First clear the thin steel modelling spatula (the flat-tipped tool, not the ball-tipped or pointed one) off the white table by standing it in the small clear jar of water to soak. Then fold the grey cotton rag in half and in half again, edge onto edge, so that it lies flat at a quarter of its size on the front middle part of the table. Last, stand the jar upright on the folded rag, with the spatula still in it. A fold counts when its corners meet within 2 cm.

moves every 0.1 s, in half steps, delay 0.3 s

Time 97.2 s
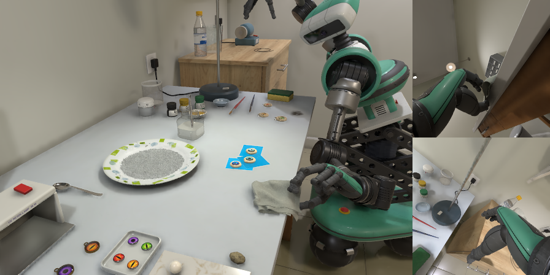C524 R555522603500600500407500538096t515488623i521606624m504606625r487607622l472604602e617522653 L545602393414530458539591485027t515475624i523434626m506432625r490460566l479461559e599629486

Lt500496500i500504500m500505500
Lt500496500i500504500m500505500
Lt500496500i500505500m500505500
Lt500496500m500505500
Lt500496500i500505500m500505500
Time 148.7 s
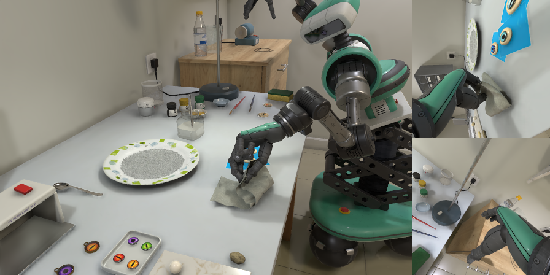C524 R555522603500600500407500538096t515488623i521606624m504606625r487607622l472604602e617522653 L517596402467575442587500450000t516457623i523445625m506446624r490457556l478459551e606603460

L472500492497486480500
L470500489496486476500
L469500487496486474500
L473502484494486475500
L475504484494488475500
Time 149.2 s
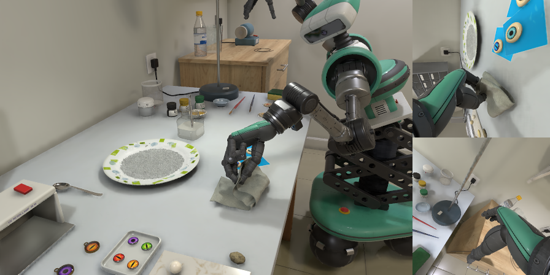C524 R555522603500600500407500538096t515488623i521606624m504606625r487607622l472604602e617522653 L514595401478576439589491456000t516457623i523445625m506446624r490457556l478459551e603596458

L479504483494492477500
L483502482495492481500
L488502486495494485500
L492500489496496490500
hold
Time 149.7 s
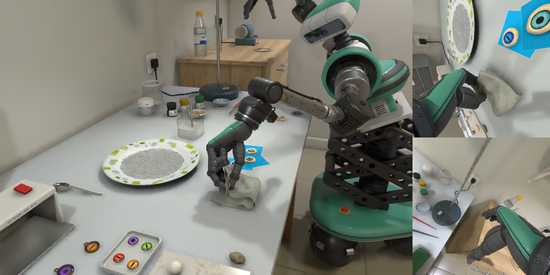C524 R555522603500600500407500538096t515488623i521606624m504606625r487607622l472604602e617522653 L508596396504575434589467468000t516457623i523445625m506446624r490457556l478459551e594577456

L498500498500500500500
hold
hold
L500500502497500492500
L498500500494500487500t501494497i499503498m499502498r500501501l500500501
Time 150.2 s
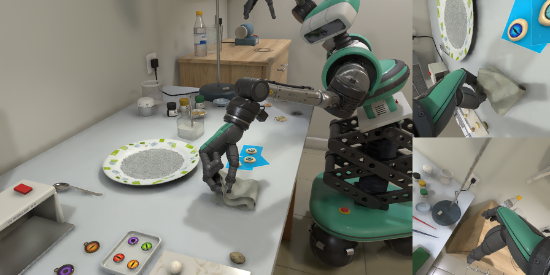C524 R555522603500600500407500538096t515488623i521606624m504606625r487607622l472604602e617522653 L507596394512573433587460472000t516457623i523445625m506446624r490457556l478459551e590567458

L496498501494500485500t500505500i500496500m500495500r500502506l500501503
L496498501494498487500t499513501i500491500m500490501l500501505
L496496503496498490500t499515502i500490501m500489502l501501504
L494498503t499511502i500493501m500493501r500500502
L490498504500500502500t500504501r500500502l500500502
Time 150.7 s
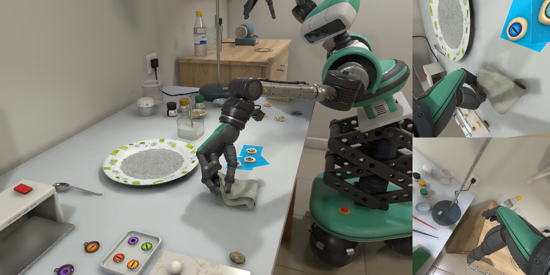C524 R555522603500600500407500538096t515488623i521606624m504606625r487607622l472604602e617522653 L506596393518569430584452474000t516457622i523445625m506445624r490458558l478459552e587562460

L488498502499500504500r500500502
L486498502501498504500i500501500r500500502l500500502
L484498503501498504500r500500502
L483496505504496510500
L483494505507494517500r500501501l500500501
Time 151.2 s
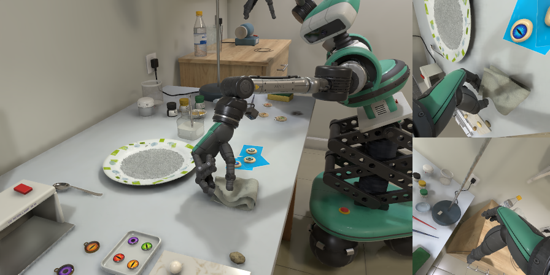C524 R555522603500600500407500538096t515488623i521606624m504606625r487607622l472604602e617522653 L504596394520567429583449476021t515471625i523435626m506435625r490459564l478460557e583558463

L481492505512492522500r500501501
L481490505514492524500
L485486508516492524500l501501501
L491482509520490523500
L498480511524488524500
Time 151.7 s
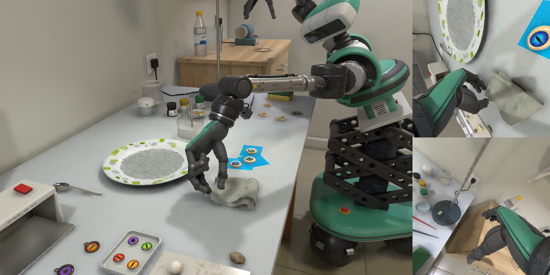C524 R555522603500600500407500538096t515488623i521606624m504606625r487607622l472604602e617522653 L500595395516573433589460477020t515471625i523436626m506435625r490460566l478460559e581558465

L500478510526488524500
L500480510526490522500
L500480510524490521500
L501484508519492517500
L501488506512494512500
